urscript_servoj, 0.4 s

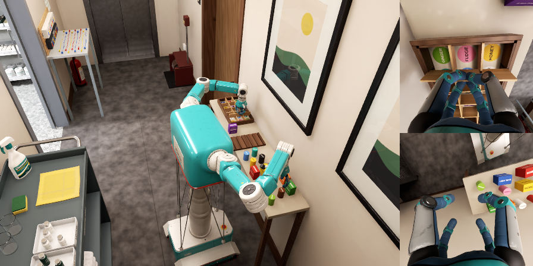R joints 82 116 -59 133 120 -95 15, 263 -411 1130, 0 -1 -100, 91 41 0, 59, tips 0 -36 123, 36 0 123, 0 36 123, -36 0 123. L joints 56 70 -55 92 -98 89 -111, 479 416 923, 0 5 -100, -81 -59 -3, 2, tips 0 7 121, 8 0 123, 0 -9 122, -8 0 122. Torso joints 461. Base. Camera -431 -1201 2276, 26 72 -65, 94 -34 -1
servoj([1.4391, 2.0306, -1.0297, 2.3178, 2.0960, -1.6537, 0.2591]) # right
rq_move(135) # right
set_thumb([0.000, -0.036, 0.123]) # right
set_index([0.036, 0.000, 0.123]) # right
set_middle([0.000, 0.036, 0.123]) # right
set_ring([-0.036, 0.000, 0.123]) # right
servoj([0.9745, 1.2226, -0.9560, 1.6040, -1.7122, 1.5487, -1.9441]) # left
rq_move(251) # left
set_thumb([0.000, 0.007, 0.121]) # left
set_index([0.008, 0.000, 0.123]) # left
set_middle([0.000, -0.009, 0.122]) # left
set_ring([-0.008, 0.000, 0.122]) # left
set_torso([0.461])
set_base([0.000, 0.000, 0.0000])

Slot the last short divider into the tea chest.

servoj([1.4393, 2.0290, -1.0292, 2.3173, 2.0959, -1.6546, 0.2604]) # right
rq_move(134) # right
set_thumb([0.000, -0.036, 0.122]) # right
set_index([0.037, 0.000, 0.123]) # right
set_middle([0.000, 0.037, 0.123]) # right
set_ring([-0.037, 0.000, 0.123]) # right
servoj([0.9537, 1.2310, -0.9519, 1.6243, -1.7267, 1.5165, -1.9217]) # left
rq_move(255) # left
set_thumb([0.000, -0.012, 0.107]) # left
set_index([-0.029, -0.003, 0.084]) # left
set_middle([0.000, 0.027, 0.085]) # left
set_ring([0.027, -0.003, 0.087]) # left
